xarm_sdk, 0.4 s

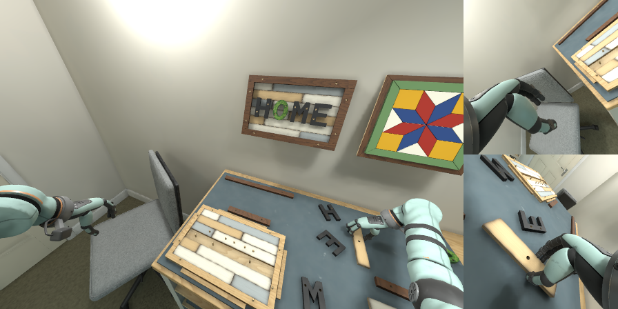R 479 -490 25, 0 2 -100, 38 92 2, 29, tips 13 16 105, 18 58 105, 3 58 105. L 412 369 208, 0 1 -100, -98 18 0, 41, tips 13 -12 105, 18 -66 105, 3 -66 106. Base. Head 0 27. Camera 135 0 621, 84 0 -54, 0 -100 0
right.set_servo_cartesian([478.7, -490.1, 25.3, 178.7, -0.3, 157.5])
right.set_gripper_position(311)
right.move_thumb(13.1, 16.2, 104.6)
right.move_index(17.7, 58.4, 105.3)
right.move_middle(3.5, 58.1, 105.0)
left.set_servo_cartesian([412.3, 369.0, 208.0, -179.9, 0.4, -100.1])
left.set_gripper_position(437)
left.move_thumb(12.7, -12.4, 104.6)
left.move_index(18.0, -66.5, 105.5)
left.move_middle(3.2, -66.4, 105.7)
base.move(0.0, 0.0, 0.0)
head.move(-0.1, 27.2)

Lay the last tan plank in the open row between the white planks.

right.set_servo_cartesian([478.4, -490.1, 59.0, 178.7, -0.2, 157.5])
right.set_gripper_position(153)
right.move_thumb(13.5, 30.2, 101.6)
right.move_index(17.0, 50.1, 103.1)
right.move_middle(3.7, 53.9, 103.9)
left.set_servo_cartesian([412.1, 369.1, 207.8, -179.9, 0.3, -100.1])
left.set_gripper_position(441)
left.move_index(17.9, -66.6, 105.5)
head.move(0.0, 27.3)
